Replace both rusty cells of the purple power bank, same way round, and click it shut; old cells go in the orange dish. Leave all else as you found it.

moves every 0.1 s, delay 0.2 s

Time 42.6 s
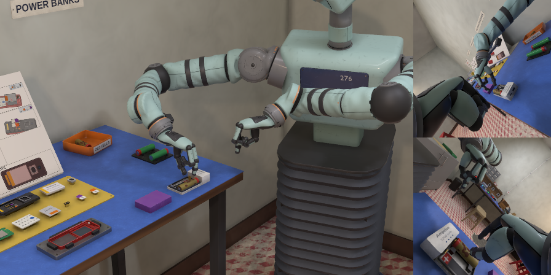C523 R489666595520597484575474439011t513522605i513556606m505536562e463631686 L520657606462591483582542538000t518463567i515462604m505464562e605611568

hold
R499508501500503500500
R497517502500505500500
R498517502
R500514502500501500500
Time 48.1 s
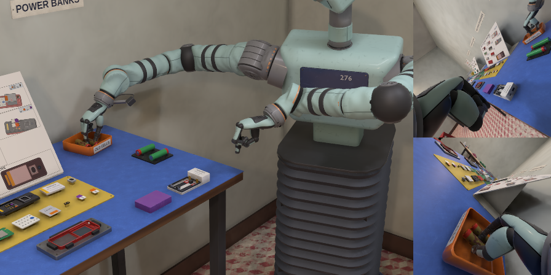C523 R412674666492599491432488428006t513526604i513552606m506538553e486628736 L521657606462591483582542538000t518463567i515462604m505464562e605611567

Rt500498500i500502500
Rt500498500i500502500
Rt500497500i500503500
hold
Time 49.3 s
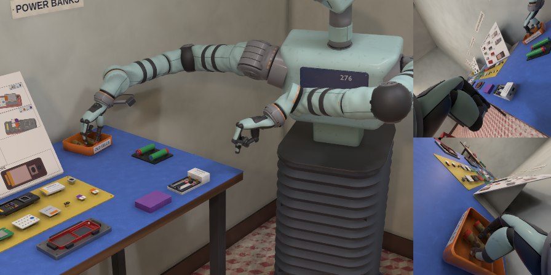C523 R412674666492599491431488428012t513522605i513557606m506537559e486628736 L520657606462591483582542538000t518463567i515462604m505464562e605611567

R502486500m500500502
R504476499500498500500t500498500i500502500
R513475495501489500500m500500502
R523480490502480499500
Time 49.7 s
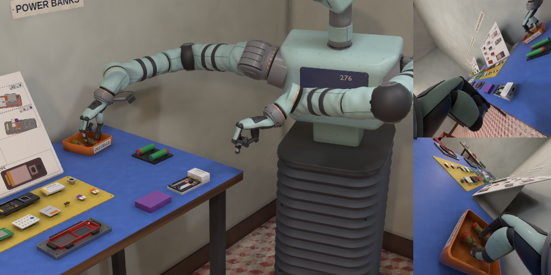C523 R412669666492599491432488427012t513522605i513557606m506537561e486626736 L520657606462591483582542538000t518463567i515462604m505464562e605611567

R531487486503472498500
R537492483504467497500
R539495483505465498500
R540496482505464499500
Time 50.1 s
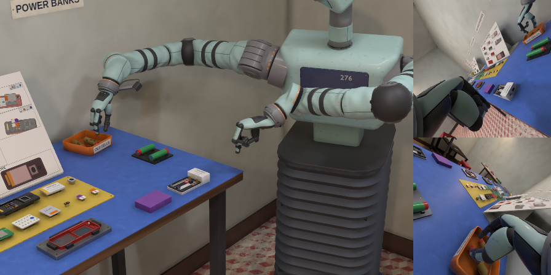C523 R425664660497600494466494406015t513520605i513558606m506537562e485622736 L520657606462591483582542538000t518463567i515462604m505464562e605611567

R540498482505465499500
R540499482505465499500
R540501482504464500500
R540502483504465500500
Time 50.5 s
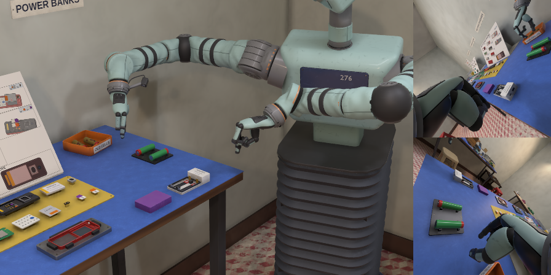C523 R442663653498600501519502402015t513520605i513559606m506537562e481618732 L520657606462591483582542538000t518463567i515462604m505464562e605611567

R540503483505466501500
R539503484504467502500
R531503487503473502500
R522502491502481501500
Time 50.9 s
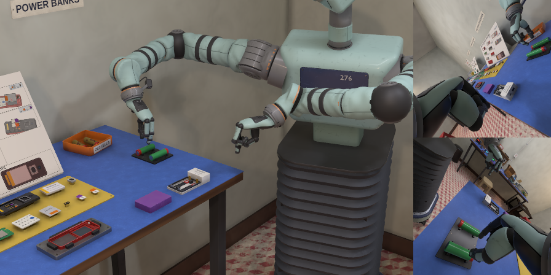C523 R459665645494600506565509425015t513520605i513559606m506537562e475613724 L520657606462591483582542538000t518463567i515462604m505464562e605611567

R512500496501490500500
hold
hold
hold
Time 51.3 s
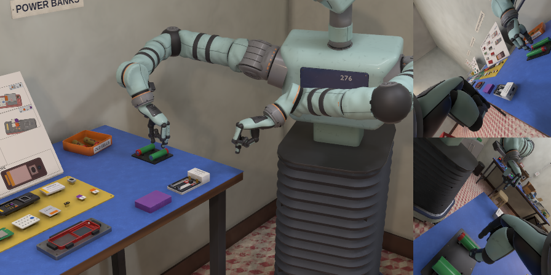C523 R465666643492599507577511438015t513520605i513559606m506537562e473610720 L520657606462591483582542538000t518463567i515462604m505464562e605611567

R502507500499500500500
R502516499
R502516499
R501512500
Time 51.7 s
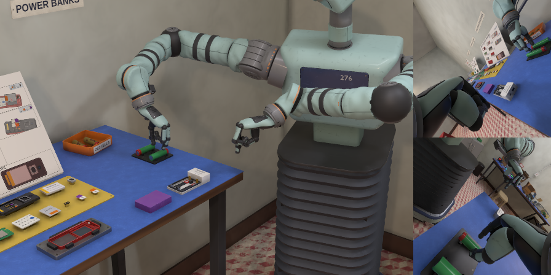C523 R465670643492599506577510437015t513520605i513559606m506537562e473611719 L521657606462591483582542538000t518463567i515462604m505464562e605611567

R501506501
R502501501
hold
Rt500504500i500496500
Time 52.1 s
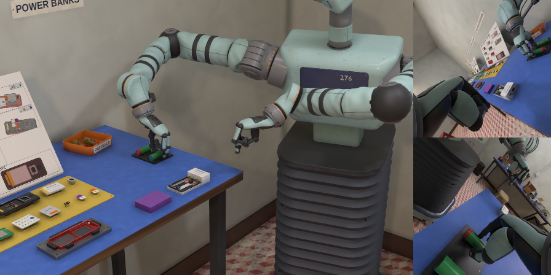C523 R465674642492599506577510437015t513520605i513559606m506537562e472611719 L520657606462591483582542538000t518463567i515462604m505464562e605611567

Rt500506500i500494500
Ri500494500
R501498501500501500500t500505500i500493500
Rt500501500i500496500
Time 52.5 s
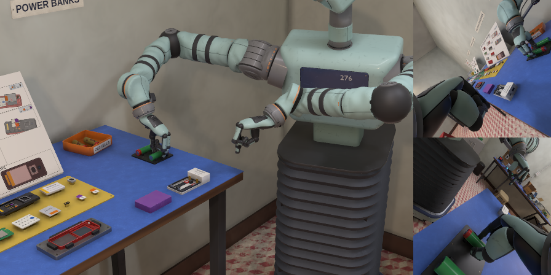C523 R465674642492599506577510437008t513524605i513554606m506537562e472612719 L520657606462591483582542538000t518463567i515462604m505464562e605611567

Rt501505499i501493498
Rt501511497i502489496m500500497
Rt501514495i502486494
hold
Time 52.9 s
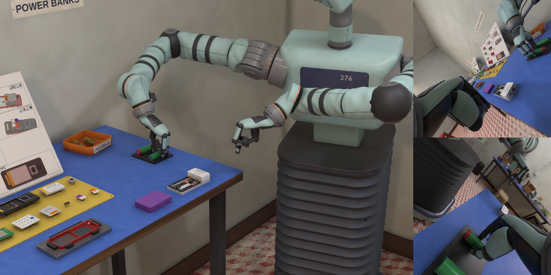C523 R465674643492599506577510437006t513525605i513552606m506537562e473612719 L521657606462591483582542538000t518463567i515462604m505464562e605611567

Rt501515495i502485495m500500497
hold
Rm500500497
hold
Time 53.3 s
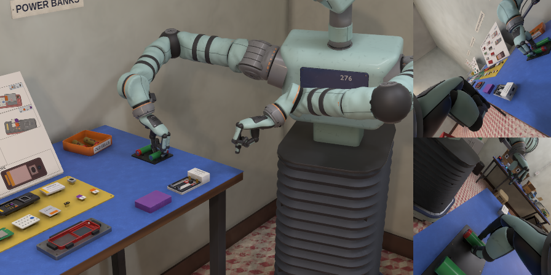C523 R465674643492599506577510437005t513526604i513551606m506537557e473612719 L520657606462591483582542538000t518463567i515462604m505464562e605611567

R501497501i503485495m500500497
R501494501
R501491500
R502487500m500501498
R503482499
